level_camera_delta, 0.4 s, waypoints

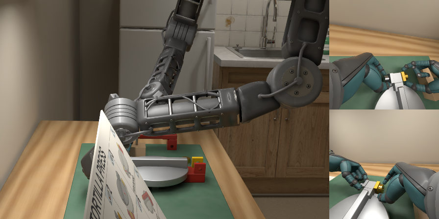R -118 446 1201, -2 74 -67, -99 -10 -8, 21, tips 15 21 124, 15 69 126, 7 45 63, -10 42 57. L -114 449 1119, 30 63 72, 86 -51 8, 13, tips 15 -27 124, 16 -66 125, 7 -44 67, -10 -42 60. Base. Camera 496, 1 25 97, 100 -4 0

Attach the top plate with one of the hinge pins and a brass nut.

R500500500500500500498t500501501i500502500m500499507r500498507 L498501498504503437502t500501500i500499500m499500505r500501505 B500500500
